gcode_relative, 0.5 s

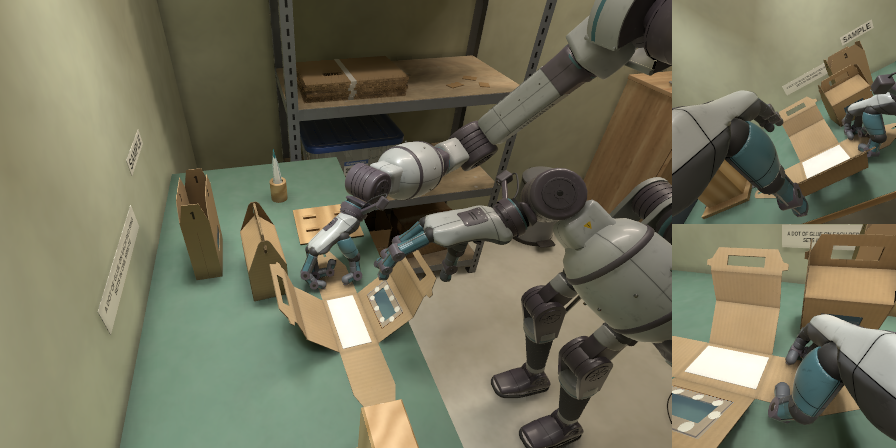R 763 -33 0, -3 51 -86, 100 3 -2, 20, tips 26 30 132, 26 86 133, 9 54 91. L 641 113 174, 40 -7 -91, -91 -5 -40, 119, tips 21 14 152, 30 -130 153, 6 -130 155. Base. Camera 895 598 697, -16 -77 -62, -98 21 0

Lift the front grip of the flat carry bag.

T1 G91 G1 X0.0 Y0.0 Z0.0 A0.0 B0.0 C0.0 S22.0
T2 G91 G1 X60.3 Y4.0 Z-8.1
